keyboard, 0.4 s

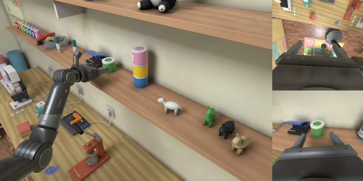R -192 417 788, 46 25 85, 88 0 -48, 85. L -844 264 802, 0 100 0, 77 0 -64, 110. Camera 1034, -2 58 82, 100 3 0

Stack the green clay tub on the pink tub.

R> d25 f16 w49 i1
